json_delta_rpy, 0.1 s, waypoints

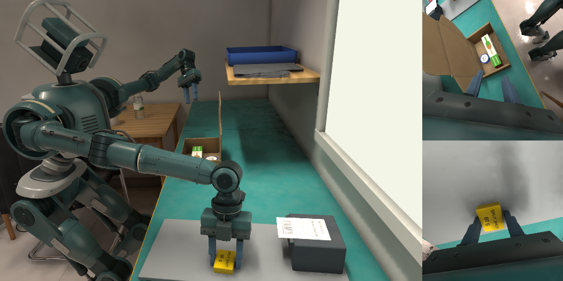R 635 -412 24, -2 -17 -99, 100 -5 -1, 49. L 407 294 242, 18 -55 -82, -80 41 -45, 40. Base. Camera 707 -949 539, -16 92 -36, 99 16 -4

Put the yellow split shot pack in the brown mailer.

{"right": {"position": {"x": 0.1, "y": 0.2, "z": -0.4}, "rotation": {"roll": -0.1, "pitch": 0.0, "yaw": 0.2}, "grip": 0.42}, "left": {"position": {"x": -0.2, "y": -0.2, "z": -0.4}, "rotation": {"roll": 0.2, "pitch": 0.0, "yaw": -0.1}}, "base": {"forward": -0.4, "left": -0.3, "turn_left": 0.0}}
